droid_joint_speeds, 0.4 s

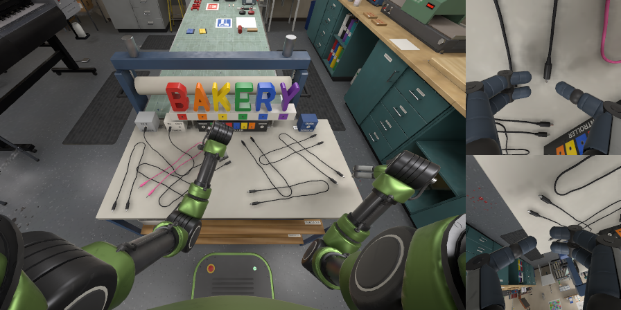R joints 42 7 135 -12 -104 -120, 424 -482 136, 48 12 -87, 10 98 19, 17, tips 0 -17 129, 12 17 131, -12 16 130. L joints -22 19 99 -28 -88 -135, 592 65 30, 3 -5 -100, 88 48 0, 31, tips 0 25 130, 12 -24 131, -12 -24 131. Torso joints 545. Base. Head 0 55. Camera 105 -2 720, 57 0 -82, 0 -100 0

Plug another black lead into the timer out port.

[0.00, 0.00, 0.00, 0.00, 0.00, 0.00, 0.87, 0.000, 0.000, 0.000, 0.000, 0.000, 0.000, 0.000, 0.000, 0.000, 0.07, -0.09, -0.01, 0.03, 0.13, 0.02, 0.83, 0.000, -0.013, 0.001, 0.000, 0.012, 0.001, 0.000, 0.012, 0.001, 0.000, 0.000, 0.000, 0.000, 0.00, 0.00]
